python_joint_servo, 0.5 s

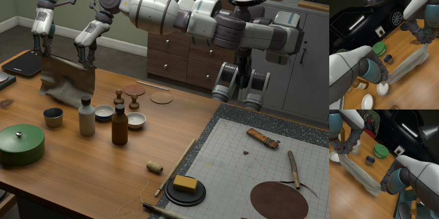R joints 16 111 22 84 116 -59 -11, 729 -632 1105, -2 0 -100, 98 20 -2, 0, tips 16 45 154, 26 58 153, 6 64 154. L joints 143 -18 -85 60 72 -83 67, 730 -442 1106, -1 1 -100, -98 22 1, 0, tips 20 -47 154, 29 -63 155, 6 -62 154. Torso joints 317. Camera 1947 360 1840, -78 -31 -54, -40 91 6
right.servo_j([0.277, 1.934, 0.386, 1.458, 2.027, -1.028, -0.198])
right.gripper.move(0.000)
right.move_thumb(0.016, 0.045, 0.154)
right.move_index(0.026, 0.058, 0.153)
right.move_middle(0.006, 0.064, 0.154)
left.servo_j([2.489, -0.322, -1.491, 1.039, 1.262, -1.450, 1.167])
left.gripper.move(0.000)
left.move_thumb(0.020, -0.047, 0.154)
left.move_index(0.029, -0.063, 0.155)
left.move_middle(0.006, -0.062, 0.154)
torso.move(0.317)

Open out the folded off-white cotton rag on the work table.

right.servo_j([0.587, 1.674, 0.213, 1.666, 1.740, -1.242, -0.088])
right.move_thumb(0.024, 0.074, 0.143)
right.move_index(0.029, 0.045, 0.147)
right.move_middle(0.006, 0.058, 0.151)
left.servo_j([2.417, -0.290, -1.518, 1.260, 1.295, -1.503, 1.340])
left.move_thumb(0.025, -0.075, 0.143)
left.move_index(0.029, -0.044, 0.147)
left.move_middle(0.007, -0.054, 0.150)
